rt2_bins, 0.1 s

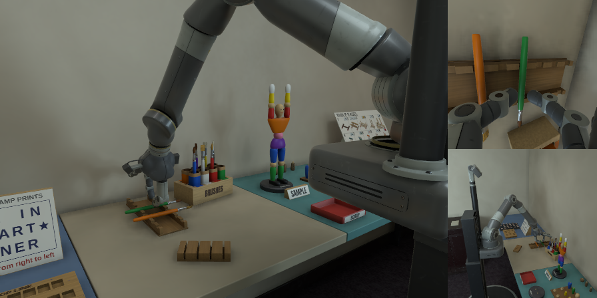R 615 354 61, 41 1 -91, 90 13 41, 13, tips 0 -19 175, 30 120 161, 0 18 177, -30 120 161. Base. Camera -312 593 403, 87 -45 -20, -46 -89 0

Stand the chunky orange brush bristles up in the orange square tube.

0 120 120 133 126 132 127 226 128 128 128 128 130 127 128 128 128 128 128 128 128 128 128
